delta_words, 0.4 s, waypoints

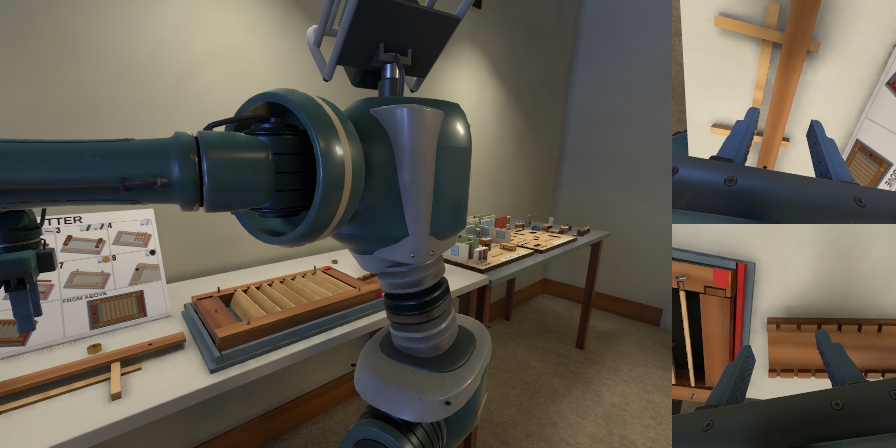R 74 226 1014, 0 100 1, 52 0 85, 63. L -519 256 490, 0 100 1, -58 0 82, 50. Base. Camera 388, 0 19 98, 100 0 0

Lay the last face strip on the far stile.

L right 1 down 105 away 1 tipaway 0 B500500500
